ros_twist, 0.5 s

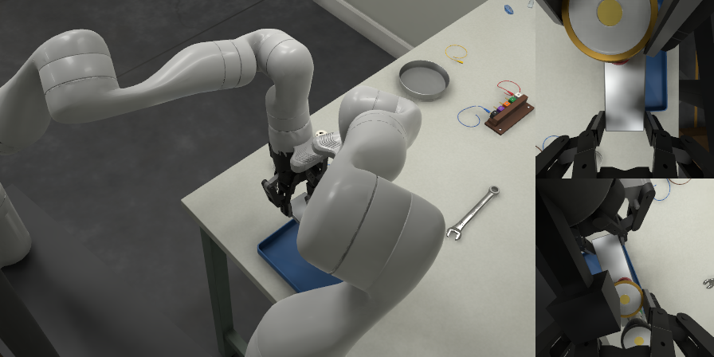R 437 -217 175, 11 19 -98, 86 -51 0, 48. L 450 -125 114, -4 -20 -98, -98 21 0, 53. Camera -112 -525 1073, 46 39 -79, 65 -76 0

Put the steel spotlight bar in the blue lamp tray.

right_twist: {linear: {x: -0.001, y: 0.000, z: 0.003}, angular: {x: 0.00, y: 0.00, z: 0.01}}
right_gripper: {position: 0.038}
left_twist: {linear: {x: 0.001, y: 0.000, z: 0.000}, angular: {x: 0.00, y: 0.00, z: 0.00}}
left_gripper: {position: 0.043}
